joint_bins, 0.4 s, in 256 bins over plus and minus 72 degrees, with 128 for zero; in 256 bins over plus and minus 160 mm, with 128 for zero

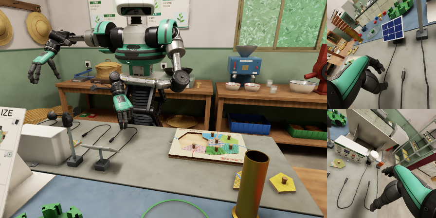R joints 75 89 -71 131 58 -70 60, 431 -317 264, 1 0 -100, 98 -21 0, 96, tips 15 -12 123, 21 106 124, 4 106 125, -13 107 122, -28 104 102. L joints 39 21 -61 101 4 -108 97, 459 89 76, 0 1 -100, -71 -70 0, 32, tips 15 -23 124, 24 -70 126, 7 -70 126, -10 -40 66, -21 -39 60. Torso joints 315. Base. Camera 1165 492 445, -90 -26 -35, -27 96 -1

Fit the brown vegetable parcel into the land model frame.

128 128 128 128 128 128 128 255 128 128 128 128 128 128 128 128 128 128 128 128 128 128 128 143 103 120 94 131 151 108 85 128 128 128 128 128 128 128 128 128 128 128 128 128 128 128 128 128 128 128
